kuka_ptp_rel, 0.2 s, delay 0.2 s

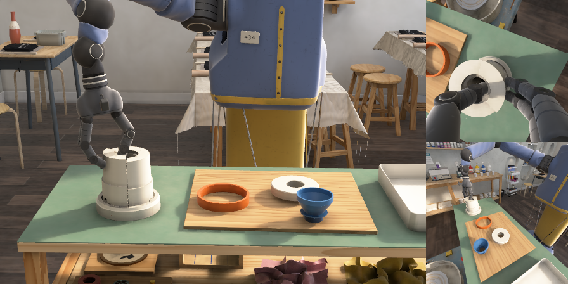R joints 120 42 -131 91 -58 25 -157, 871 -345 144, 8 17 -98, 43 -89 -12, 28, tips 0 -26 176, 15 23 178, -15 25 178. Torso joints 655. Camera 2259 97 664, -94 -12 -32, -13 99 1

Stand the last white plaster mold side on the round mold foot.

PTP_REL {A1 -0.12, A2 0.10, A3 -0.02, A4 0.09, A5 0.10, A6 -0.15, A7 -0.01}
GRIP(13.3)
